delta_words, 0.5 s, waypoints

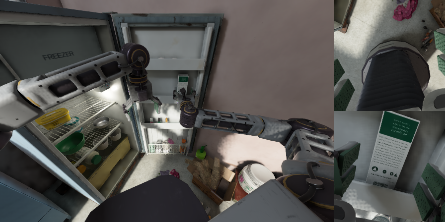R 99 297 597, 3 0 100, 100 0 -3, 84. L -101 299 384, 0 100 0, 92 0 39, 112. Head -23 36. Camera 1189, 0 59 81, 100 0 0

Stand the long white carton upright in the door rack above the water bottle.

R left 1 near 51 tipaway 0 L right 0 tipaway 0
